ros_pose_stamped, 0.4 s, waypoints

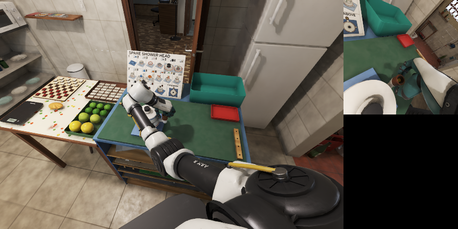R 545 -263 122, 0 0 -100, -26 -96 -1, 38, tips 13 20 124, 24 73 125, 6 73 125, -10 40 60, -22 41 54. Base. Camera 63 -41 701, 59 -33 -73, -48 -87 0
pose: {position: {x: 0.5446, y: -0.2630, z: 0.1222}, orientation: {x: -0.991, y: 0.132, z: -0.001, w: 0.003}}
gripper: {position: 0.0377}
thumb: {thumb_x: 0.0133, thumb_y: 0.0204, thumb_z: 0.1240}
index: {index_x: 0.0238, index_y: 0.0731, index_z: 0.1252}
middle: {middle_x: 0.0061, middle_y: 0.0731, middle_z: 0.1254}
ring: {ring_x: -0.0097, ring_y: 0.0402, ring_z: 0.0599}
little: {little_x: -0.0218, little_y: 0.0408, little_z: 0.0545}
base: {forward: 0.0000, left: 0.0000, turn_left: 0.000}

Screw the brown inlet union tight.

pose: {position: {x: 0.5443, y: -0.2639, z: 0.1546}, orientation: {x: -0.995, y: 0.104, z: 0.000, w: 0.003}}
gripper: {position: 0.0360}
thumb: {thumb_x: 0.0145, thumb_y: 0.0209, thumb_z: 0.1240}
index: {index_x: 0.0235, index_y: 0.0724, index_z: 0.1256}
middle: {middle_x: 0.0060, middle_y: 0.0733, middle_z: 0.1255}
ring: {ring_x: -0.0097, ring_y: 0.0405, ring_z: 0.0631}
little: {little_x: -0.0215, little_y: 0.0402, little_z: 0.0580}
